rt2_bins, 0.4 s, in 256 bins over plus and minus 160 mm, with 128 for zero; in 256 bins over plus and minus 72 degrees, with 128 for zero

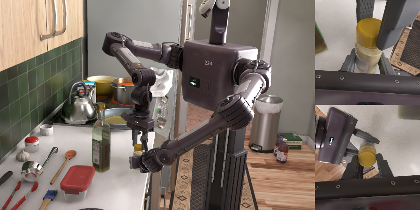R 399 -78 122, 0 -1 -100, 18 -98 1, 38. L 399 -86 45, -33 -84 -43, -93 36 0, 42. Camera 1264 963 718, -65 -70 -30, -75 66 5

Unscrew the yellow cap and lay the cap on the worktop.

0 128 128 128 129 128 128 254 128 128 128 128 128 128 179
